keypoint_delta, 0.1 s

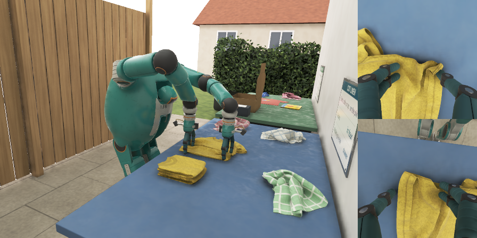R 66 453 1147, 1 100 0, 29 0 96, 90, tips 0 -54 146, 12 53 147, -12 52 147. L 248 450 1080, 3 100 0, -43 2 -90, 74, tips 0 48 146, 12 -44 147, -12 -44 147. Base. Camera 1290, 1 26 97, 100 -4 0

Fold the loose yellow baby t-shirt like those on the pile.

R500496501501499502499501494t500500500i500500500m500499500 L500496500502500504498500496t500500500i500500500m500500500 B500500500
